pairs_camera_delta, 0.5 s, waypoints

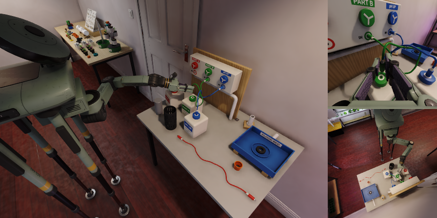R 175 -137 1073, 98 19 10, -5 67 -74, 13. Base. Camera 864, -7 -74 -67

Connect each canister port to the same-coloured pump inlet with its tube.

position x=+6 y=+11 z=+13 rotation rx=+0.4 ry=+1.2 rz=-1.0 grip=-13 | base forward=+0 left=+0 turn_left=+0.0
